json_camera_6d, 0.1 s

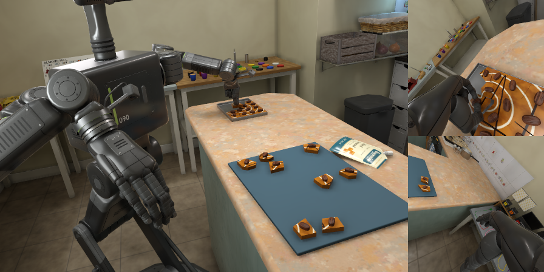R -105 118 547, 10 90 42, 79 18 -59, 96, tips 15 -12 123, 21 106 124, 4 106 125, -13 107 122, -28 104 102. L 158 -156 1512, 11 90 42, -16 43 -89, 3, tips 18 -33 107, 19 -57 109, 7 -45 62, -10 -42 56, -22 -41 51. Base. Camera 1458, -10 -90 -42
{"right": {"position": [-0.105, 0.118, 0.547], "rotation": [0.604, -0.392, 0.693, 0.790, 0.182, -0.585], "gripper": 0.096, "thumb": [0.015, -0.012, 0.123], "index": [0.021, 0.106, 0.124], "middle": [0.004, 0.106, 0.125], "ring": [-0.013, 0.107, 0.122], "little": [-0.028, 0.104, 0.102]}, "left": {"position": [0.158, -0.156, 1.512], "rotation": [0.980, -0.027, -0.195, -0.165, 0.430, -0.888], "gripper": 0.003, "thumb": [0.018, -0.033, 0.107], "index": [0.019, -0.057, 0.109], "middle": [0.007, -0.045, 0.062], "ring": [-0.010, -0.042, 0.056], "little": [-0.022, -0.041, 0.051]}, "base": [0.000, 0.000, 0.000]}

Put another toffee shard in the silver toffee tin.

{"right": {"position": [-0.104, 0.118, 0.548], "rotation": [0.604, -0.393, 0.693, 0.790, 0.184, -0.585], "gripper": 0.096, "thumb": [0.015, -0.012, 0.123], "index": [0.021, 0.106, 0.124], "middle": [0.004, 0.106, 0.125], "ring": [-0.013, 0.107, 0.122], "little": [-0.028, 0.104, 0.102]}, "left": {"position": [0.159, -0.147, 1.516], "rotation": [0.982, -0.017, -0.190, -0.165, 0.432, -0.887], "gripper": 0.000, "thumb": [0.018, -0.041, 0.103], "index": [0.020, -0.048, 0.103], "middle": [0.007, -0.045, 0.062], "ring": [-0.011, -0.042, 0.056], "little": [-0.021, -0.041, 0.051]}, "base": [0.000, 0.000, 0.000]}
